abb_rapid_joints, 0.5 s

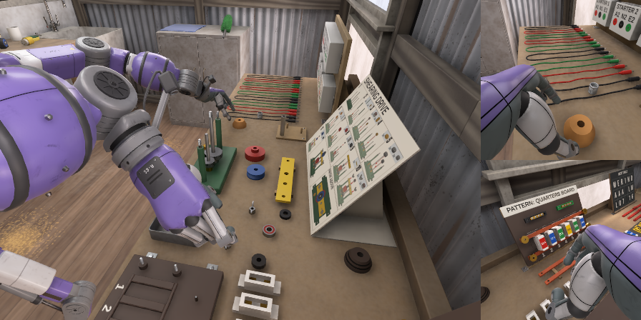R joints 141 36 -106 108 -121 95 -26, 603 -156 239, 54 18 -82, 31 -95 0, 25, tips 16 19 106, 16 74 108, 6 44 74, -10 40 66. L joints 112 68 -106 68 46 -38 119, 628 577 55, 56 -13 -82, -24 -97 0, 43, tips 15 -7 124, 15 -87 125, 6 -44 74, -10 -41 66. Torso joints 404. Base. Camera 606 -421 529, 5 82 -58, 100 -6 0
T_ROB_R: MoveAbsJ [141.0,35.6,-106.2,108.0,-120.7,94.8,-26.4], vmax, fine, tool0;
T_ROB_R: g_MoveTo 24.7;
T_ROB_R: Set_thumb [16.4,19.2,106.4];
T_ROB_R: Set_index [16.3,74.2,107.8];
T_ROB_R: Set_middle [6.1,43.7,74.0];
T_ROB_R: Set_ring [-10.1,40.2,65.6];
T_ROB_L: MoveAbsJ [112.3,68.0,-105.5,68.0,46.4,-38.1,119.3], vmax, fine, tool0;
T_ROB_L: g_MoveTo 43.5;
T_ROB_L: Set_thumb [14.8,-7.0,124.3];
T_ROB_L: Set_index [14.6,-87.0,125.4];
T_ROB_L: Set_middle [6.2,-43.9,74.4];
T_ROB_L: Set_ring [-10.0,-40.6,66.4];
Set_torso [403.6];
Set_base [0.0,0.0,0.0];

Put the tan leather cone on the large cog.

T_ROB_R: g_MoveTo 25.0;
T_ROB_R: Set_index [16.5,73.4,107.7];
T_ROB_R: Set_middle [6.3,43.6,74.2];
T_ROB_R: Set_ring [-10.1,40.2,65.7];
T_ROB_L: MoveAbsJ [109.9,60.9,-107.6,58.7,48.3,-34.3,120.4], vmax, fine, tool0;
T_ROB_L: g_MoveTo 43.7;
T_ROB_L: Set_thumb [14.9,-6.7,124.3];
T_ROB_L: Set_index [14.7,-87.1,125.4];
T_ROB_L: Set_middle [6.2,-43.9,74.5];
T_ROB_L: Set_ring [-9.9,-40.6,65.6];
Set_base [0.0,0.1,0.0];
